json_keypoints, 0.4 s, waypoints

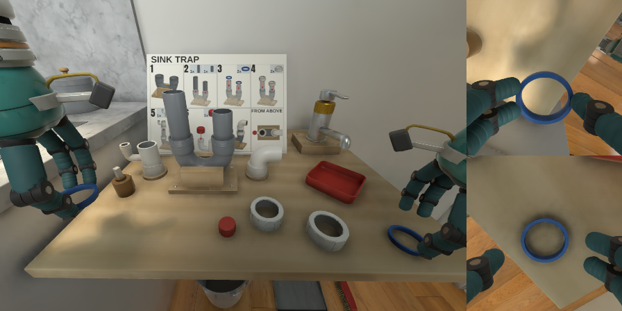R 358 -276 45, 1 0 -100, 82 -57 0, 67, tips 0 -42 145, 12 42 146, -12 41 146. L 360 215 104, 1 2 -100, -89 -46 -2, 41, tips 0 31 145, 12 -27 146, -12 -27 146. Base. Head 1 31. Camera 198 1 256, 86 1 -51, 1 -100 0
{"right": {"points": [357.6, -276.7, 164.7, 322.7, -251.6, 44.5, 394.2, -301.1, 44.9], "thumb": [0.0, -42.5, 145.1], "index": [11.5, 41.8, 146.0], "middle": [-11.5, 41.4, 146.1]}, "left": {"points": [359.2, 212.9, 223.8, 333.3, 200.8, 103.3, 387.7, 229.0, 104.4], "thumb": [0.0, 31.0, 144.9], "index": [11.5, -27.4, 146.0], "middle": [-11.5, -27.4, 146.4]}, "base": [0.0, 0.0, 0.000], "head": [0.009, 0.535]}

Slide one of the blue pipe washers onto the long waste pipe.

{"right": {"points": [357.8, -276.7, 164.2, 322.6, -251.6, 44.0, 394.3, -301.2, 44.3], "thumb": [0.0, -42.8, 145.1], "index": [11.5, 42.2, 146.0], "middle": [-11.5, 41.8, 146.1]}, "left": {"points": [444.7, 157.3, 329.3, 424.6, 146.7, 209.2, 464.1, 171.0, 209.4], "thumb": [0.0, 20.3, 143.0], "index": [11.5, -20.7, 144.4], "middle": [-11.5, -19.8, 144.7]}, "base": [0.0, -0.1, 0.000], "head": [0.008, 0.535]}
